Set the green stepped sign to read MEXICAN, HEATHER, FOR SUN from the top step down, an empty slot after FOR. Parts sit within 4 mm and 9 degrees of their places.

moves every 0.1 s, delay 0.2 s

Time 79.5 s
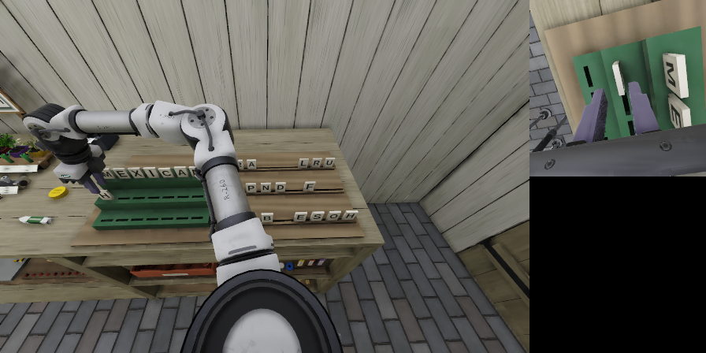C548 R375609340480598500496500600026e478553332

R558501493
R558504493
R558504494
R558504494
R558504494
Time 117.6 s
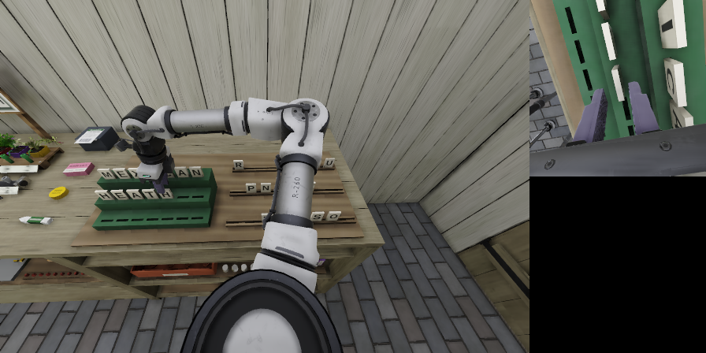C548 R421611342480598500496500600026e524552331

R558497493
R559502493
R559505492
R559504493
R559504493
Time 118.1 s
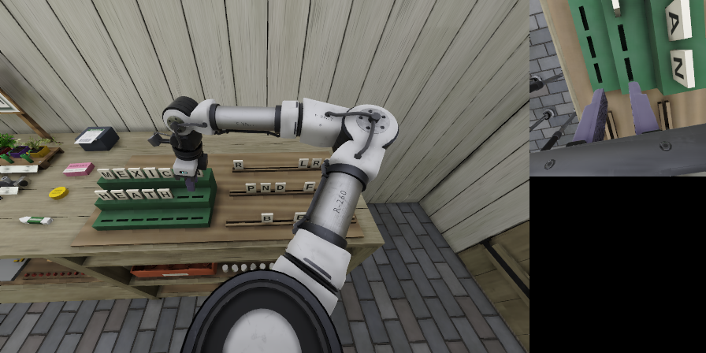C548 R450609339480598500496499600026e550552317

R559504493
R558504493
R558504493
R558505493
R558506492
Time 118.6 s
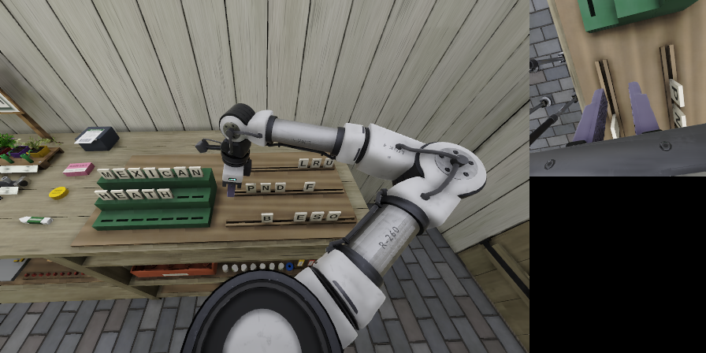C548 R479611336480598500496500600026e573558296

R558508493500500500500
R557509493
R557512493
R556515493
R553520494
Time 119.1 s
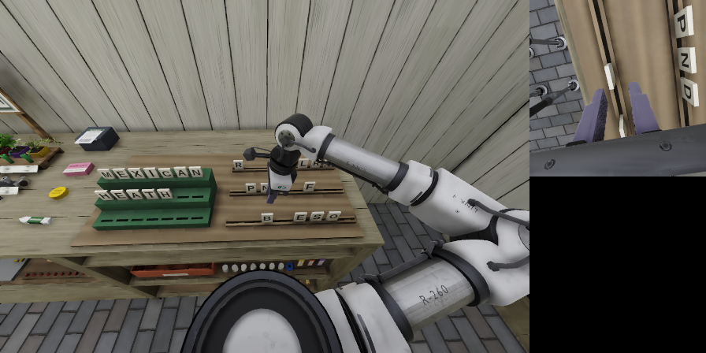C548 R509615332480598500496500600026e586567269

R547524494
R533524496
R518521498
R506513499
R501506500
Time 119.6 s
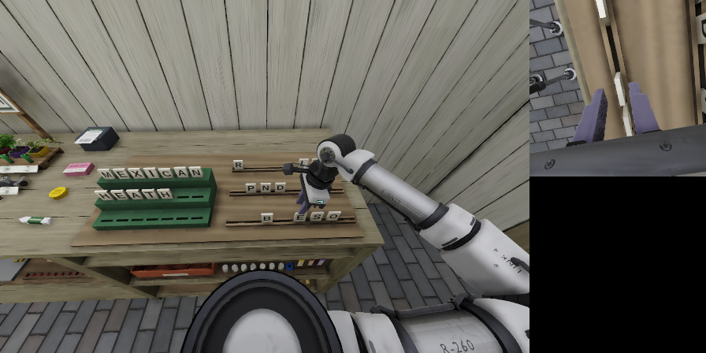C548 R529627330480598499496500600026e589575253

hold
hold
hold
R500512500
R500523500
R500526500
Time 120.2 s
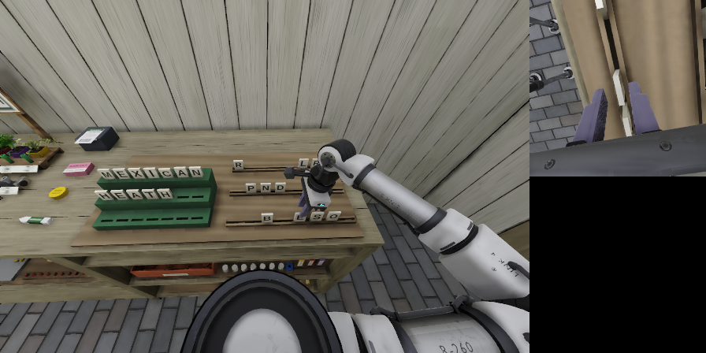C548 R529627330481598499496500600026e589576253

R500519500
R500511500
hold
hold
R500499500500500500474
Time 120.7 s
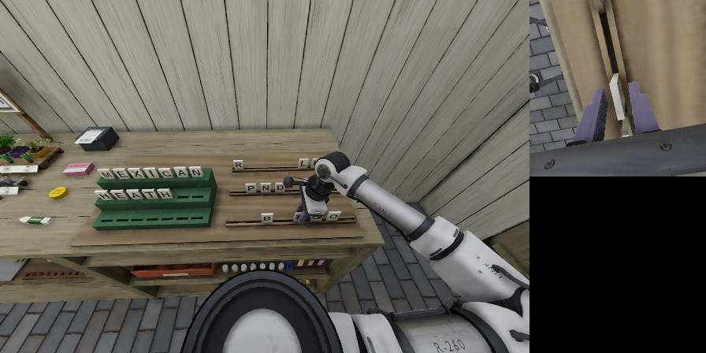C548 R529637330481598499496500600026e589580253

hold
hold
hold
hold
hold
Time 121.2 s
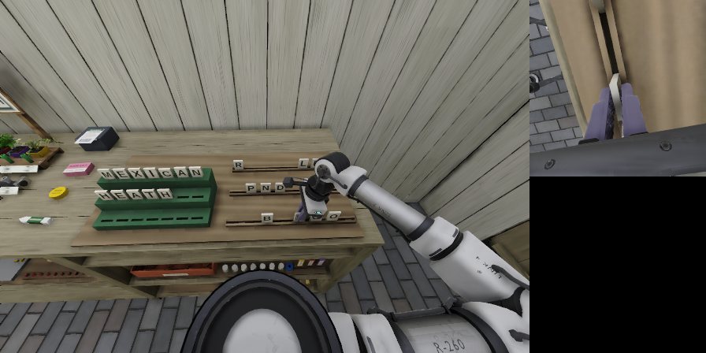C548 R529637330481598499496500600006e589580253

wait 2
R500488500
R498474500
R487462502
R473459504
R459465506
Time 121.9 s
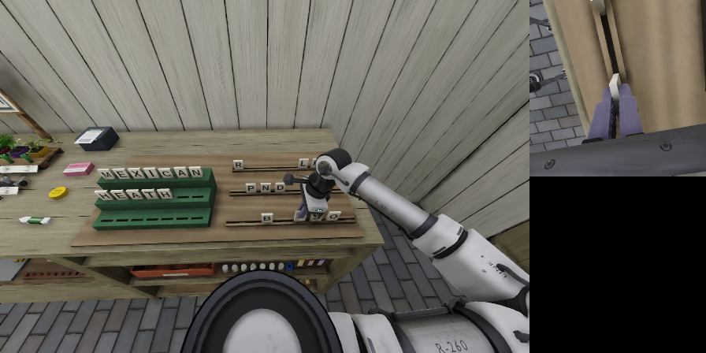C548 R527628330481598500497500600006e589576254

R450474507
R445482508
R443485508
R442488508
R442490508
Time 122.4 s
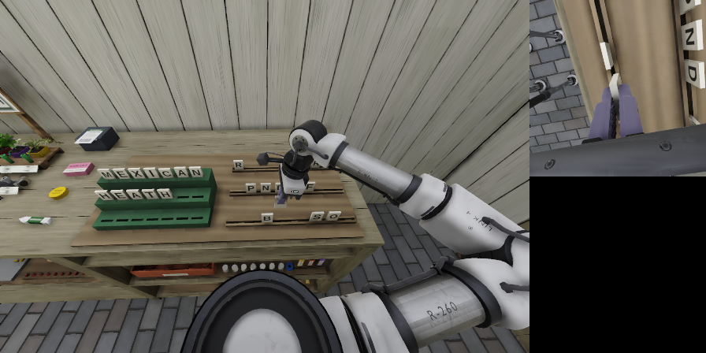C548 R506616333481598499496500600006e584565276

R442491509
R442492509
R442493509500500500500
R441494508
R441493508
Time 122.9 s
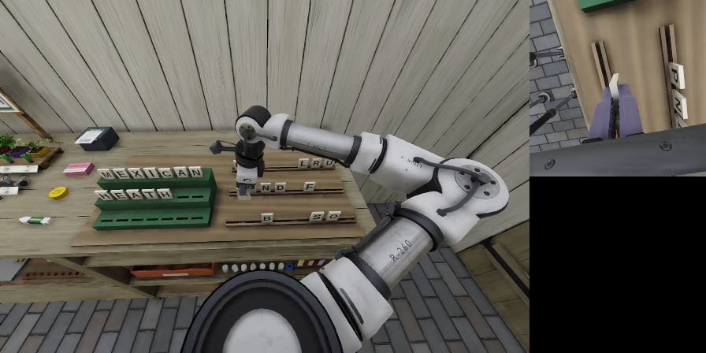C548 R476611337481598499496500600006e568557302

R441494508
R442495508
R442498508
R445506508
R450515507
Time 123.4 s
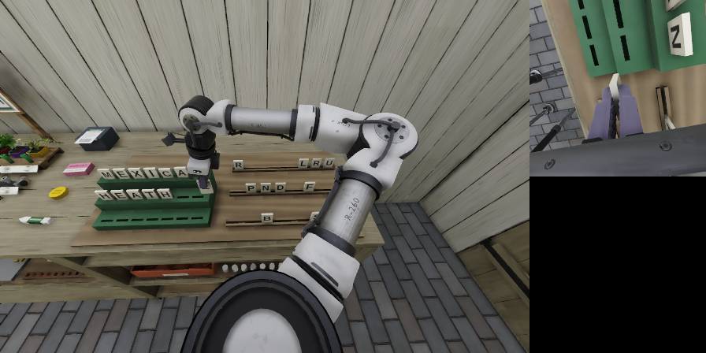C548 R446608341481598499496500600006e544552322

R465521505
R481520503
R493513502
R499505501
hold
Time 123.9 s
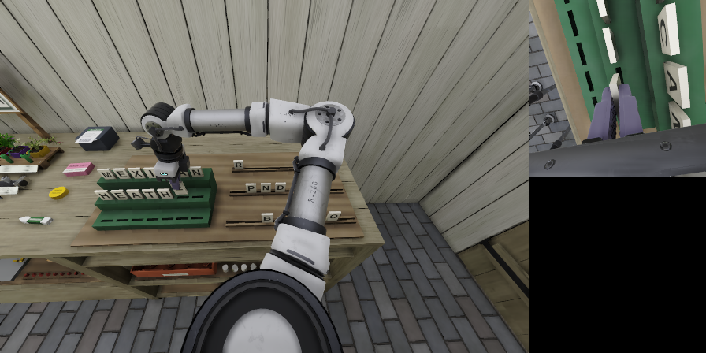C548 R428615343480598499496500600006e529555329

hold
R500500500
R500503500
R500508500
R500511500
R500512501
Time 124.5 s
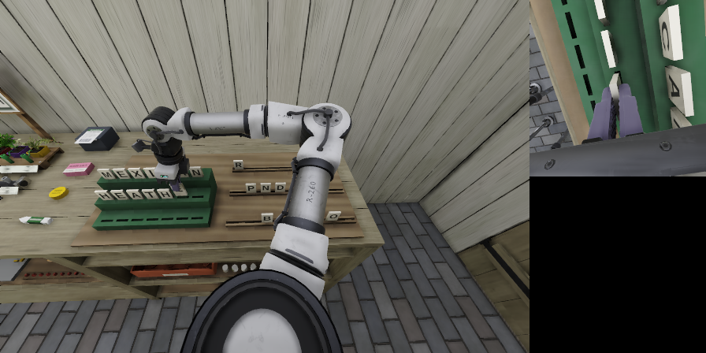C548 R428617344480598499496500600006e529555330

R500511500
R500511500
R500509500
R500505500
hold
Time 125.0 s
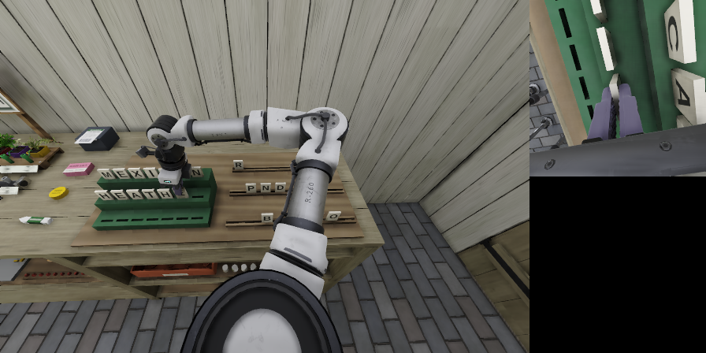C548 R428622344480598499496500600006e529558330

hold
R500501500500500500520
hold
hold
hold
hold
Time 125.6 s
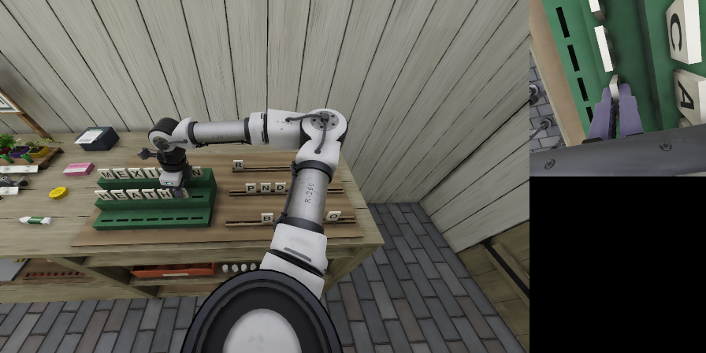C548 R428623344480598500496500600014e529558330

hold
hold
hold
hold
R500487500
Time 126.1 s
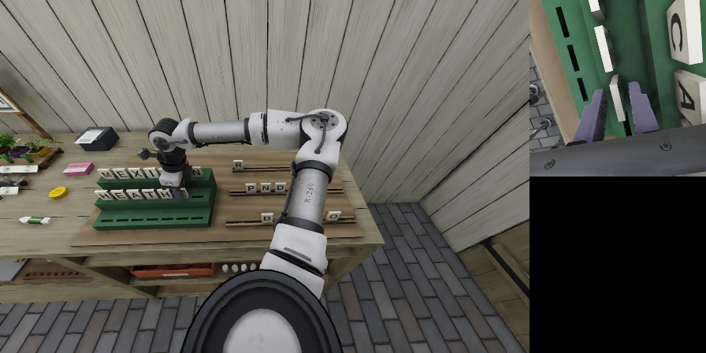C548 R428623344480598499496500600026e529558330

R503475501
R515465506
R530466510
R544474515
R551485518
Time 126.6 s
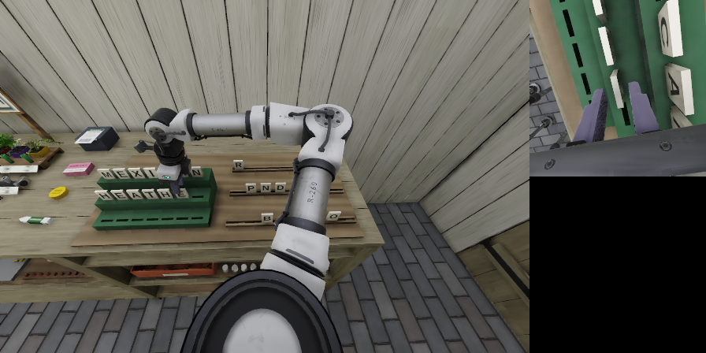C548 R434611346480598500496500600026e534553327

R554496520
R554501520
R554504521
R553504522
R553504523
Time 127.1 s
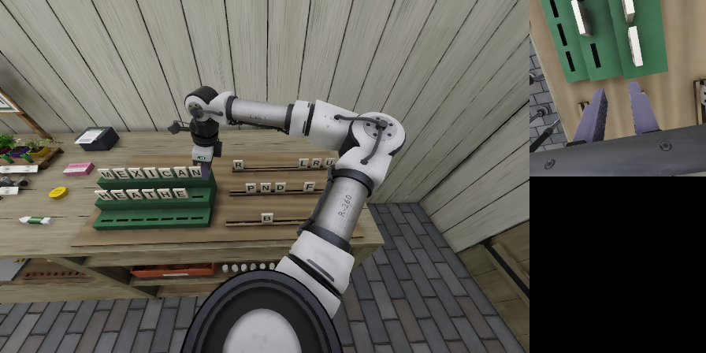C548 R457608354480598499496500600026e554556316

R554504523
R554503523
R553503523
R553503523
R553504523
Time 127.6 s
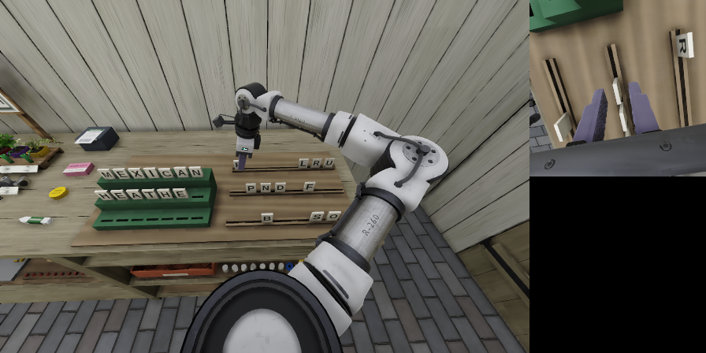C548 R487610367480598499496500600026e566561306

R554503523
R554504523
R554505523
R554506523
R553506523
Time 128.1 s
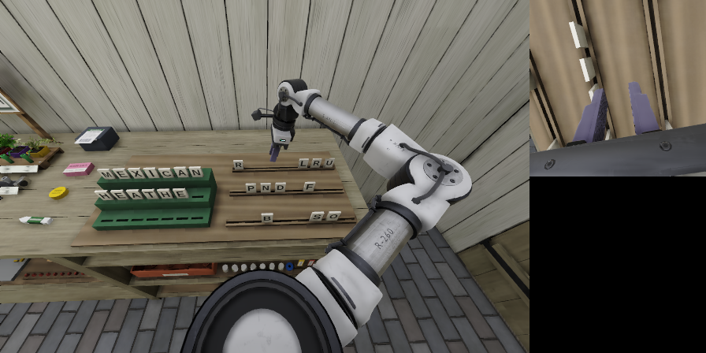C548 R514612378480598499496500600026e571564300

R553508523
R552511522
R552514522
R549519521
R544523519
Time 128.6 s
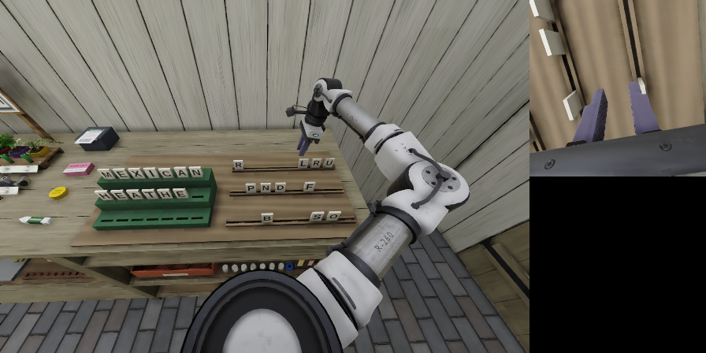C548 R541617389480598499496501600026e571568302

R530525513501500499500
R516522507
R505513503
R501505501
hold
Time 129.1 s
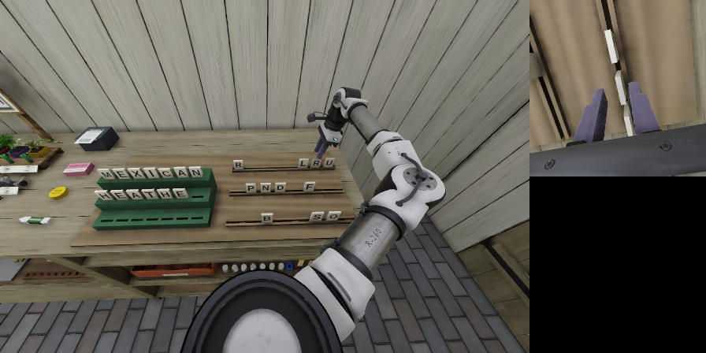C548 R554627395480598499496500600026e569574305

hold
hold
R500512500
R500523500
R500527500
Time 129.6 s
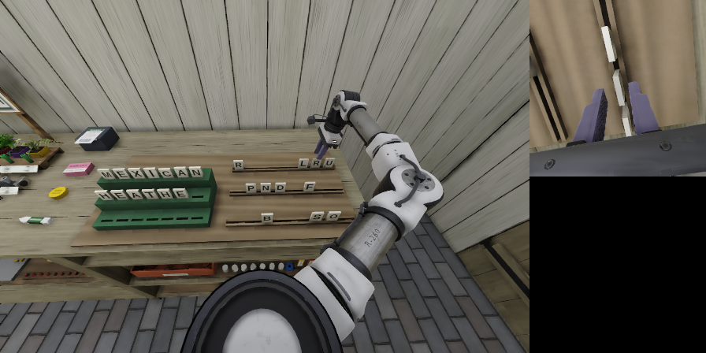C548 R554628395481598499496500600026e569574305

R500520500
R500511500
hold
hold
R500500500500500500474
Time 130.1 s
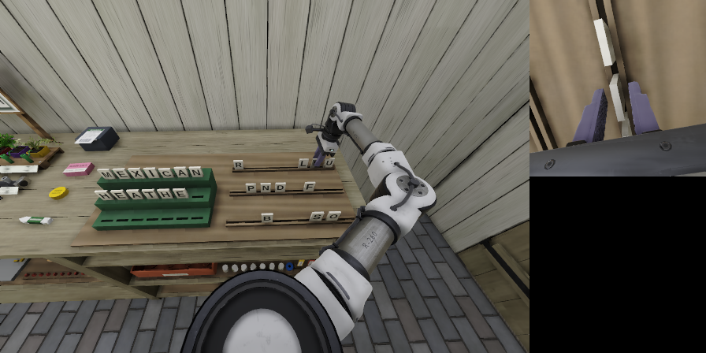C548 R554637395481598499496500600026e569579305

hold
hold
hold
hold
hold
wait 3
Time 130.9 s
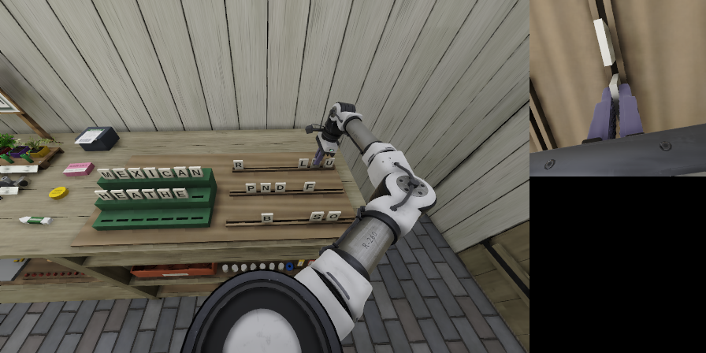C548 R554637395481598499496500600006e569579305

hold
R500487500
R499472499
R494455497
R487450492
R472456485
R459468478
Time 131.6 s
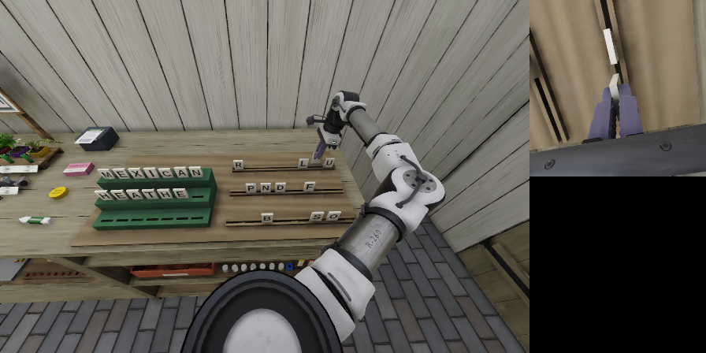C548 R552622394481598500496499600006e570571303

R450480474
R447488473499500501500
R445493473
R444495473
R444495473
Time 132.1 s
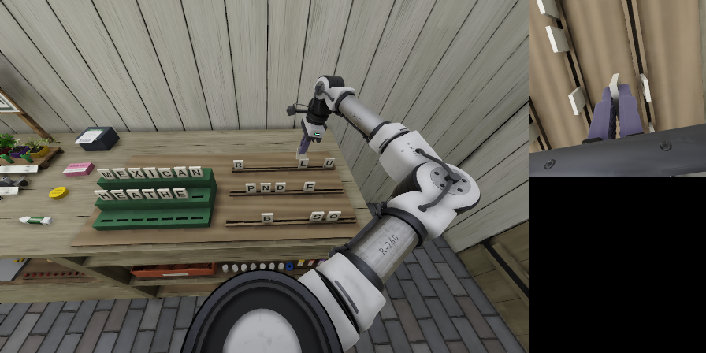C548 R526611380481598500496500600006e573565298

R444495474
R444495475
R444494475
R444493475
R444493476
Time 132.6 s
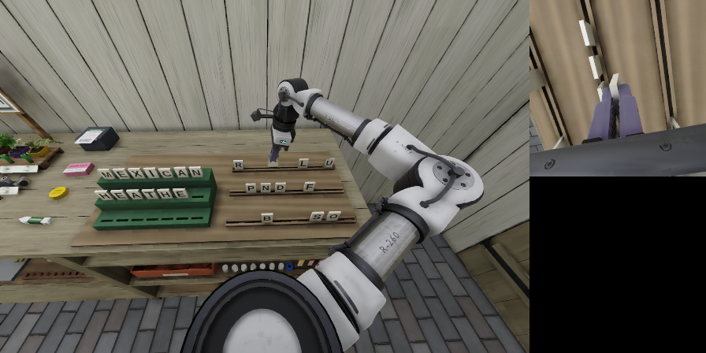C548 R498608367481598500496500600006e570561300

R444494476
R444495476
R444496477
R444497477
R444500478
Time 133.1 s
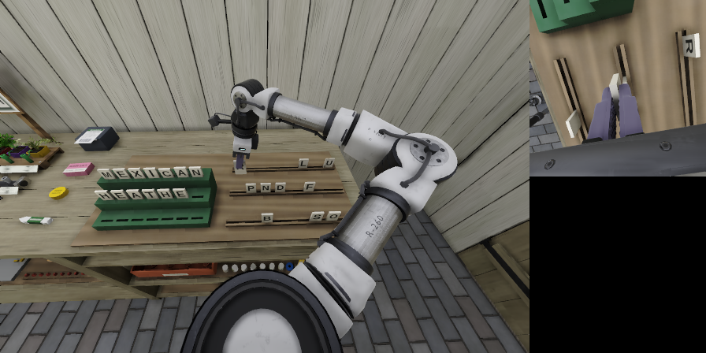C548 R472606357481598500496500600006e561556309

R444505477
R447513479
R452520481
R467524488
R481522493
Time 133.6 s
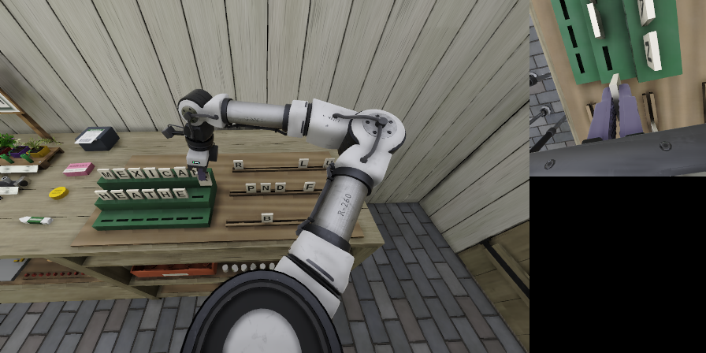C548 R445610346481598499496500600006e544553322

R494514498
R498505499500500500500
hold
hold
hold
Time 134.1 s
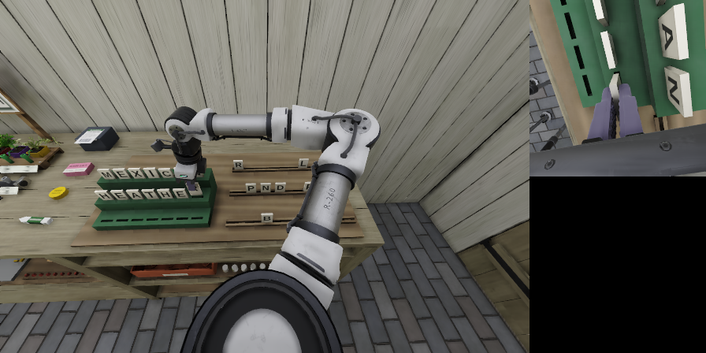C548 R440616344480598499496500600006e540555324

R501505500
R501510500
R500512500
R500511500
R500512500
R500511500
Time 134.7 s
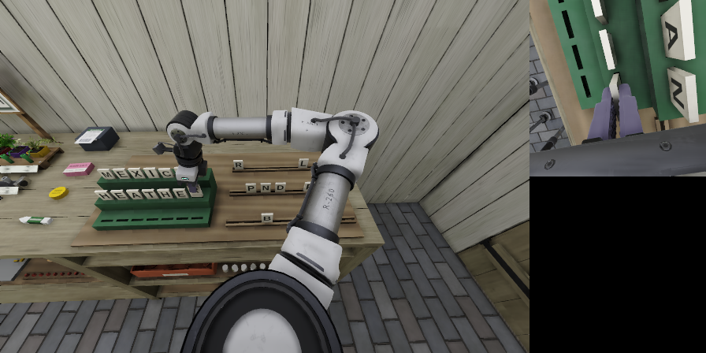C548 R440620344480598499496500600006e540557325

R500507500
hold
hold
R500501500500500500520
hold
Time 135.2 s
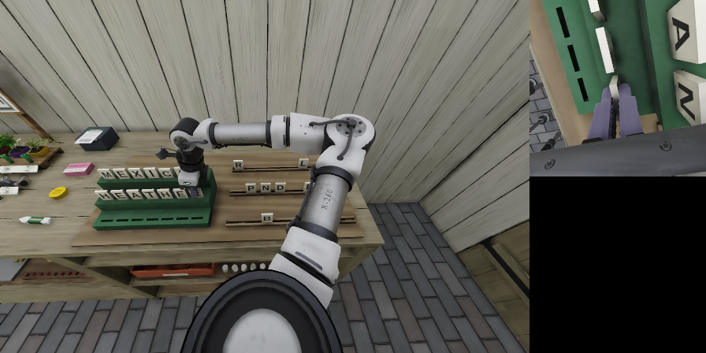C548 R440623344480598499496500600006e541558325

hold
hold
R500500500
hold
hold
hold
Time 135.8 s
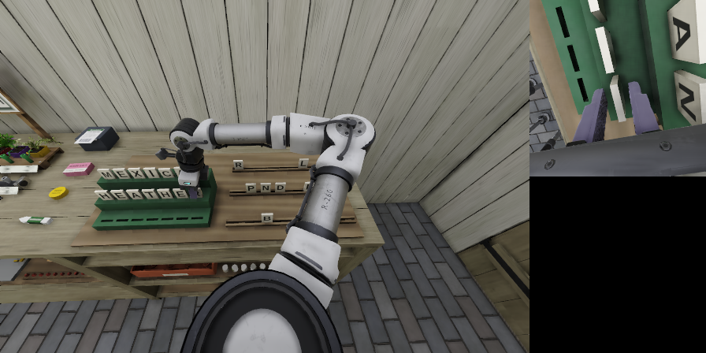C548 R440623344480598499496500600026e541558325

hold
hold
R500488501
R503475501
R516465503
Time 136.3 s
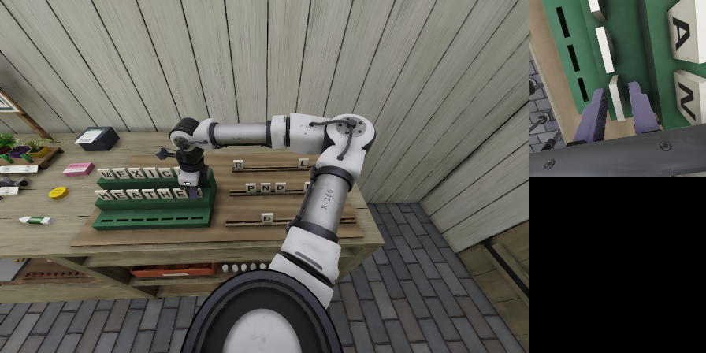C548 R440622344480598499496500600026e541558325

R533466505
R547475509
R554487510
R557497510
R558502511
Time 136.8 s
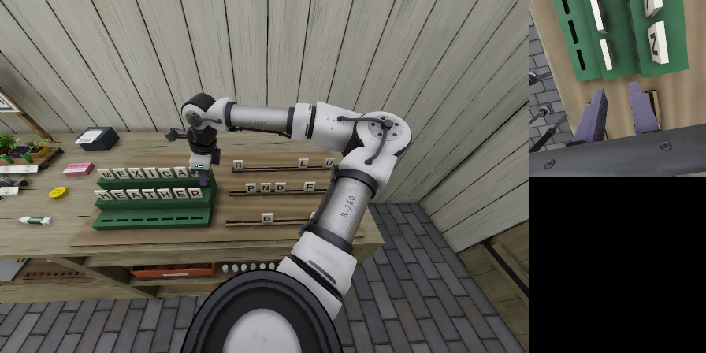C548 R460608348480598500496500600026e554554315

R558504511
R558505511
R558504510
R558505510
R558505511
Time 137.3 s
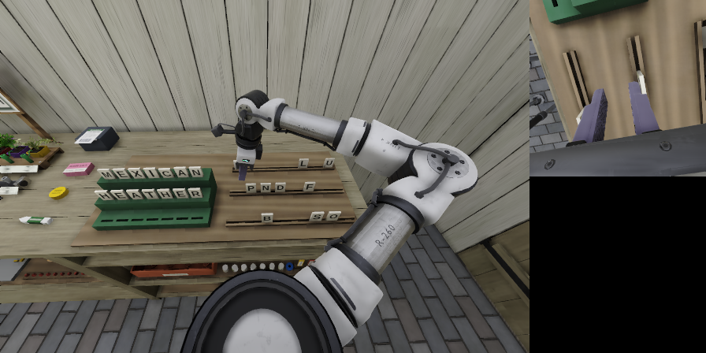C548 R489610353480598499496500600026e571559299

R558507511500500500500
R558508511
R558510510
R557512510
R556515510
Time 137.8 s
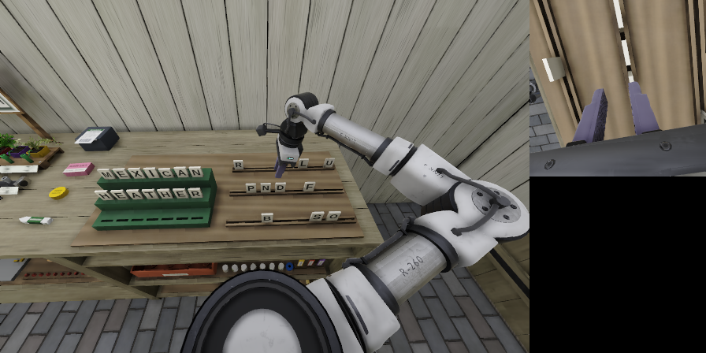C548 R516613358480598499496500600026e580565285

R552520509
R547524508
R532525506
R517522503
R506514501
